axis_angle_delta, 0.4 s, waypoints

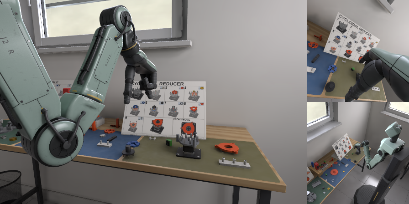R 517 -5 1007, 0 0 -100, 100 0 0, 81, tips 20 -13 147, 20 121 150, 8 53 90, -14 48 80. Base. Camera 13 -399 1096, 82 55 -17, 55 -83 -1

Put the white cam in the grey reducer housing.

position: 0.0 0.0 0.0; rotation: -0.54 0.79 0.31 0.1; gripper: 8.1; thumb: 0.0 0.0 0.0; index: 0.0 0.4 -0.2; middle: 0.0 0.0 -0.1; ring: 0.0 0.0 0.0
base: 8.4 0.5 6.6
